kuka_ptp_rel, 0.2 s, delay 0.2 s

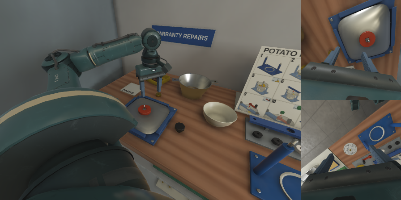R joints 119 49 -86 92 -68 115 -131, 433 -258 1054, 0 0 -100, 0 100 0, 110. L joints 78 91 -63 114 97 -103 106, 340 435 893, 1 -1 -100, -99 15 -1, 66. Torso joints 248. Base. Head 55 38. Camera 79 71 1189, 46 65 -61, 82 -58 0

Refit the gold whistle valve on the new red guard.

R: PTP_REL {A1 0.06, A2 0.03, A3 -0.01, A4 0.07, A5 0.04, A6 0.00, A7 0.05}
L: PTP_REL {A1 5.04, A2 -4.13, A3 -7.32, A4 -8.77, A5 -2.40, A6 2.14, A7 -0.81}
